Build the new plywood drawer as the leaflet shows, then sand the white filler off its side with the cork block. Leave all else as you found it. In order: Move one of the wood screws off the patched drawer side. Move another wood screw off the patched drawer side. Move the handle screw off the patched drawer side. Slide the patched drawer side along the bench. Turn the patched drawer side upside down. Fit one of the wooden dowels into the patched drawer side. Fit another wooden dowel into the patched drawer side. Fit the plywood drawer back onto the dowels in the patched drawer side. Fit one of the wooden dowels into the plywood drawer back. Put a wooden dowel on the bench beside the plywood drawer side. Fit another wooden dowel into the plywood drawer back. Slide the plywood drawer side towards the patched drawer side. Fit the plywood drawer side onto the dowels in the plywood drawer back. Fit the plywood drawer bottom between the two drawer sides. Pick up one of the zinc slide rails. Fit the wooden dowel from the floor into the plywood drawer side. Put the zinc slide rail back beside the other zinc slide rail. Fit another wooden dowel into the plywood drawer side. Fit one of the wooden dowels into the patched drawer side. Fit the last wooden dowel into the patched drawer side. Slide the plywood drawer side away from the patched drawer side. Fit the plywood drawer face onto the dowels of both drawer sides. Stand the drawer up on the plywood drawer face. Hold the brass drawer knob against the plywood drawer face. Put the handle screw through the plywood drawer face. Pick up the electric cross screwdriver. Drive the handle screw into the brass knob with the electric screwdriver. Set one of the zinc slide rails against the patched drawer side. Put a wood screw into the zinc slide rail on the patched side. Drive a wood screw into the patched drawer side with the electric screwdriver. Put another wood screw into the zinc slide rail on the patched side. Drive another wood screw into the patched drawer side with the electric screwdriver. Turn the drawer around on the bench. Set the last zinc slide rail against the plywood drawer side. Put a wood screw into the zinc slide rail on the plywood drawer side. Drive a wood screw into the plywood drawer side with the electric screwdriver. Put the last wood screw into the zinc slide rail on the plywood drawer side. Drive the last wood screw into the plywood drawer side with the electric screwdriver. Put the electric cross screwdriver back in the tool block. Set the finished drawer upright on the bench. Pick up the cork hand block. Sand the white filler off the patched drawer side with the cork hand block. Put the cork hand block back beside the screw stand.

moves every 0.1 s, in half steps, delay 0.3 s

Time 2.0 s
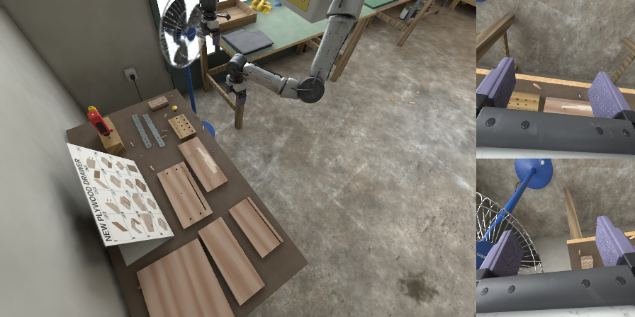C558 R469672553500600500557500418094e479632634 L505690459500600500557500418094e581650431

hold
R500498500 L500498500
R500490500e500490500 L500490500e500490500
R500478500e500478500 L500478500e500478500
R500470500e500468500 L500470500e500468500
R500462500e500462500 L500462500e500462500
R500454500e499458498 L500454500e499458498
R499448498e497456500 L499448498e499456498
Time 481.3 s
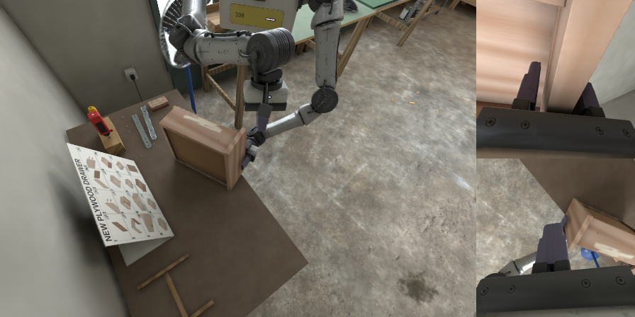C558 R520606342501597474400500493000e469592411 L508701369452500412588494452040e595653422

hold
hold
hold
L500502500
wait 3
L507500512
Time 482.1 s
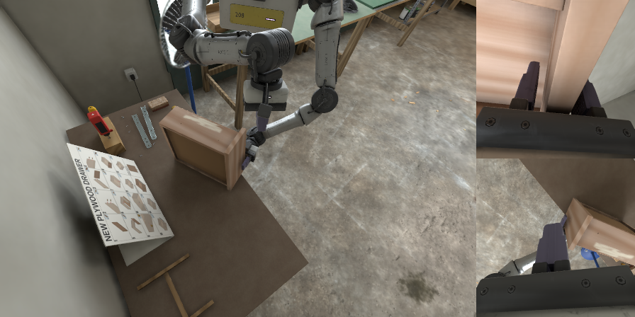C558 R520606342501597474400500493000e469592412 L508702369452500412588494452040e595653422

L515500527
L524500542e529502509
L528500551e533502511
L530500555e536504516
L533498555e539504519
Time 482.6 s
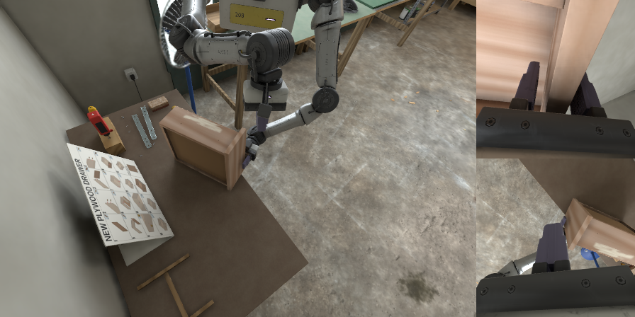C558 R519606342501597474400500493000e469592411 L510702371452500412588494452040e597653423

L540492555e545500517
L551484552e555494517
L564474550e567484517
L574466550e577474518
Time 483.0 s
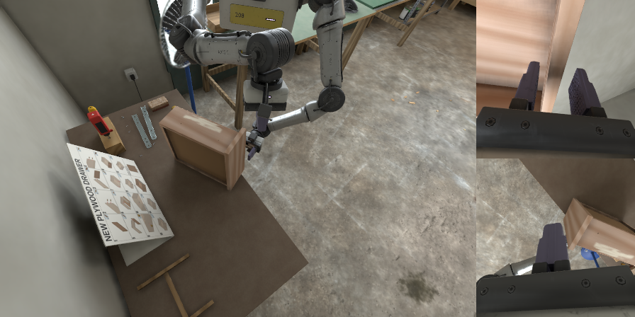C558 R520606342501597474400500493000e469592411 L515702381452501412588494452040e605654426

L580462548e579470519
L579462546e577468520
L563468538
L545476527
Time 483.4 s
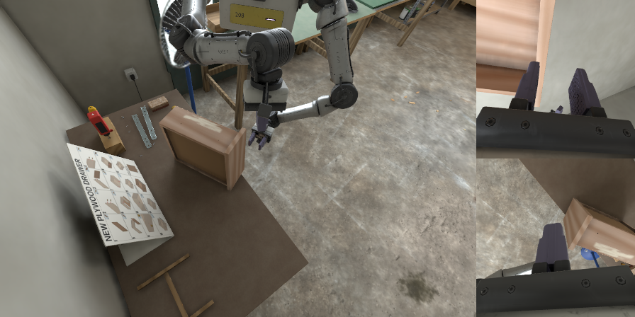C558 R520606342501597474400500493000e469592411 L529697394452501412588494452040e619650429

L522488513
hold
hold
hold
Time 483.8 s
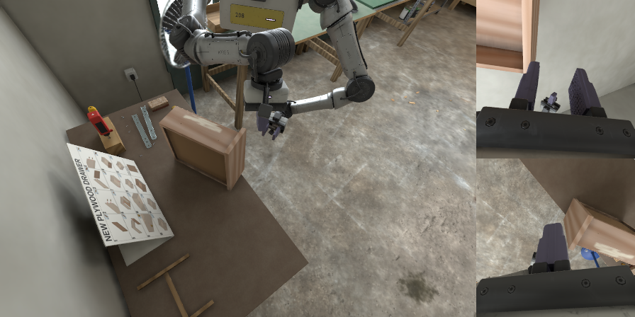C558 R520606342502597474400500493000e469592411 L543690403452501412588494452040e633644433

hold
B500500494
B500500484
B500500472
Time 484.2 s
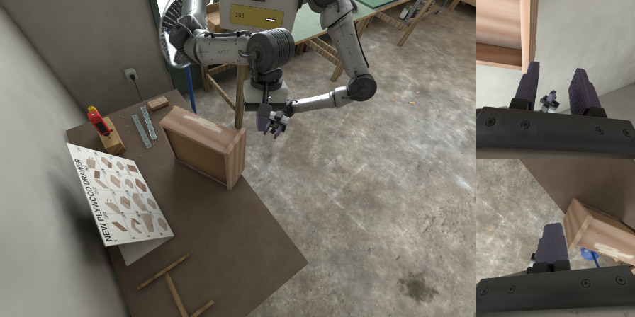C558 R520606342501597474400500493000e469592411 L544689403452500412588494452040e633644434

B500500461
B500500451
B500500442
B500500434
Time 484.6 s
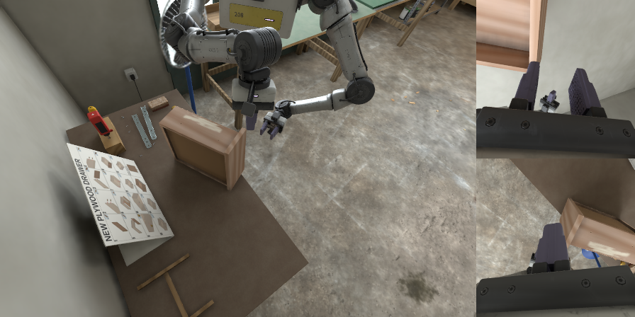C558 R510606343500597474400500499000e465592414 L538689402447500415585494447040e630644429

B500500428
B500500424
B500500422
B500500421
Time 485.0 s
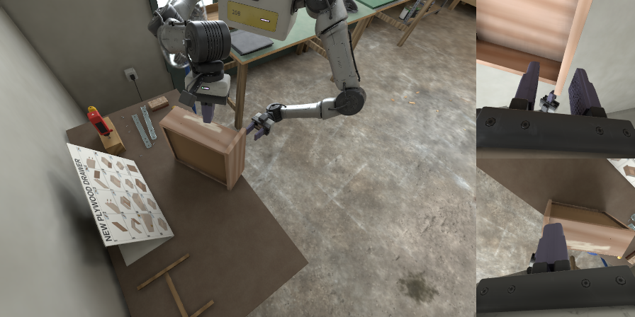C558 R481606348495597475401500517000e450592426 L519689402433500426574494433040e616644413

B500500422
B500500425
B500500429
B500500436
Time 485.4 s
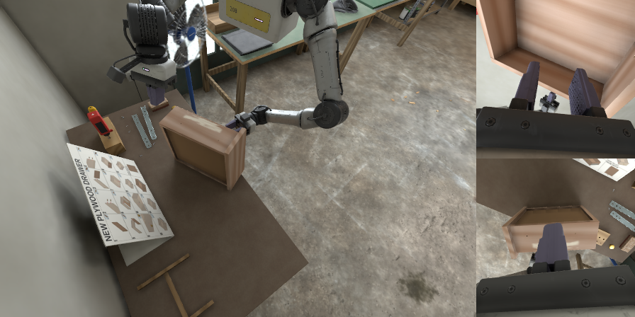C558 R446606363490597476408500539000e434592445 L496689406417500444556494418040e593644394

B500500443
B500500452
B500500462
B500500474
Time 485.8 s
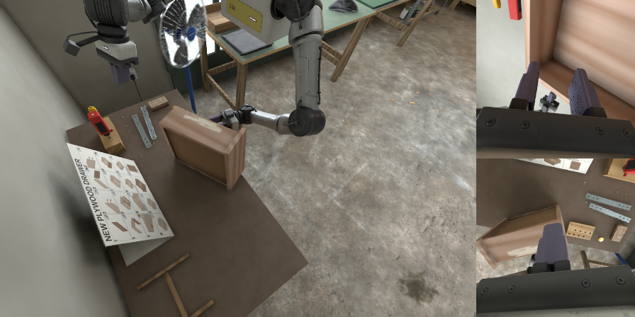C558 R419606382485597479418500557000e424592466 L476689414408500462538494408040e568644383

B500500486
hold
hold
hold
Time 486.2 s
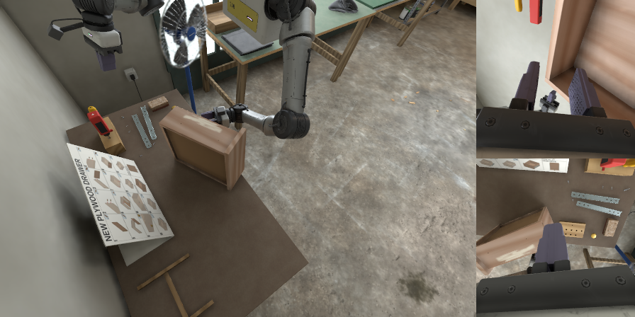C558 R407606394483597481424500565000e420592478 L467689420404500471529494404040e553644378

hold
hold
L495504521500500500512
L490510547
L484518579
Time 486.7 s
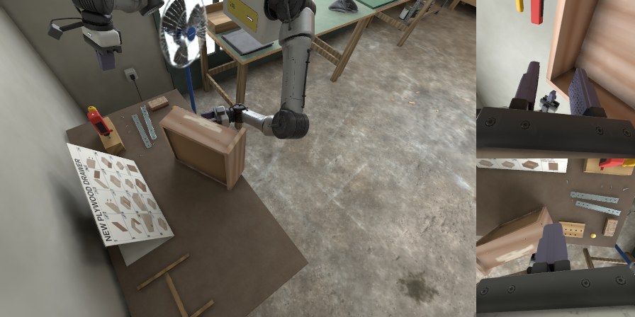C558 R407606394483597481424500565000e420592479 L467689420404500472528494404040e552644378

L479524597e458556558
L478524605e453556567
L477524604504498495500e456554572
L473528599512492479500e463550574
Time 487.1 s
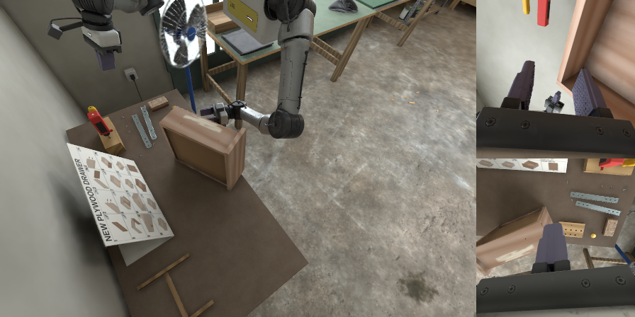C558 R407606394483597481424500565000e420592479 L465692429404500472528494404052e549650384

L465532590520488460500e460544574
L438534568527484448500e448530568
L416534544529482444500e432518563
L403532534530482443500e421508561
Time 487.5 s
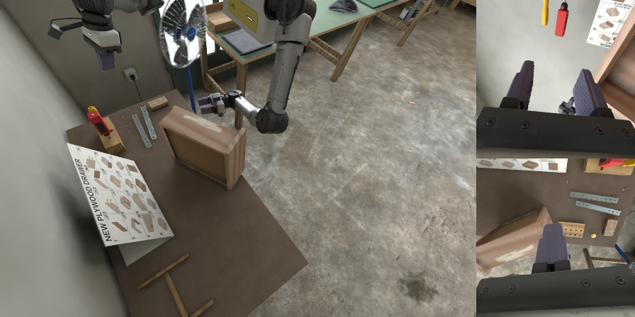C558 R407607394483597481424500565000e420592479 L460697451405507469531496405052e539662399

L404532535533482444500e414502566
L408532537532480442500e409496572
L413530537530482443500e407488576
L428522530526486454500e421482565
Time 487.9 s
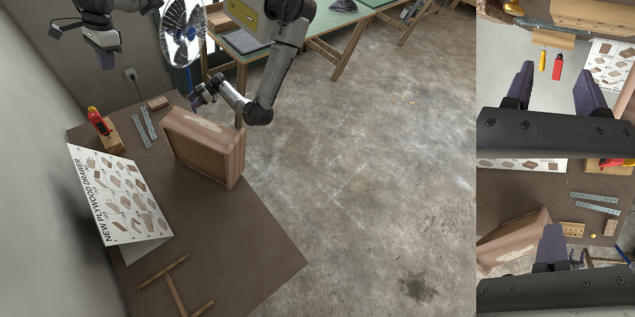C558 R407606394483597481424500565000e420592479 L444705462421549463542501409052e526666413

L449514522519490469500
L477508512510494483500
hold
hold
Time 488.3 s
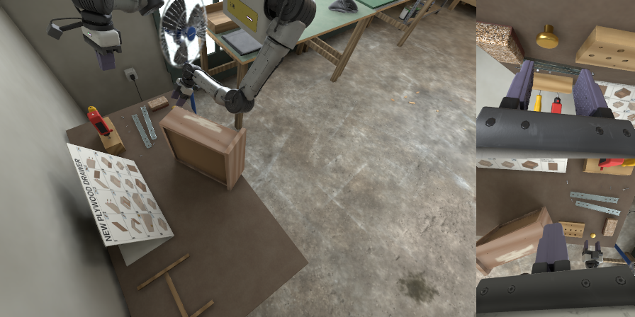C558 R407606394483597481424499565000e420592479 L425711470451582469554501416052e507664428

hold
L498510497
L496522495
L496534495
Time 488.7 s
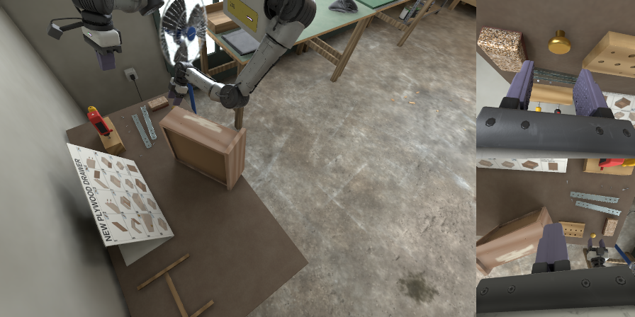C558 R407606394483597481424500565000e420592479 L422712471459587472557500418052e503663432

L494540495
L494536495
L494530495
L496526495
